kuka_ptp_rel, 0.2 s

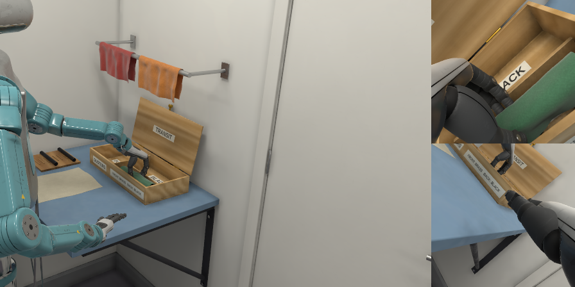R joints -4 46 -45 101 -18 -3 46, 331 -158 819, 31 28 -91, 67 62 42, 30, tips 56 104 75, 26 143 97, 4 154 102. L joints 36 20 -41 70 9 -59 47, 574 217 859, 0 0 -100, -98 -19 0, 33, tips 15 -16 125, 22 -64 126, 4 -65 126. Torso joints 425. Base. Camera -52 -1382 1675, 49 80 -36, 87 -49 9

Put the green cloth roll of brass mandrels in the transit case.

R: GRIP(29.7)
L: PTP_REL {A1 -0.12, A2 -0.65, A3 -0.13, A4 -2.15, A5 -0.52, A6 1.84, A7 0.10}
L: GRIP(18.6)
